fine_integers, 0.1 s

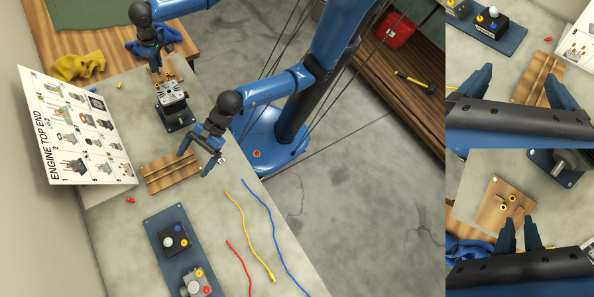R 580 22 101, -1 1 -100, 38 92 0, 19. L 449 445 127, 54 54 -65, 71 -70 0, 94. Base. Camera 398 713 853, -6 -39 -92, -100 8 3
58002,2202,10078,-6076,-30744,-103,1944,44899,44503,12676,-23866,-9988,-11074,9400,0,0,0

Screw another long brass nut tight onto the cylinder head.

58439,-949,7345,-2834,-31257,18,1944,44891,44479,12688,-23860,-9987,-11074,9400,4,0,-3
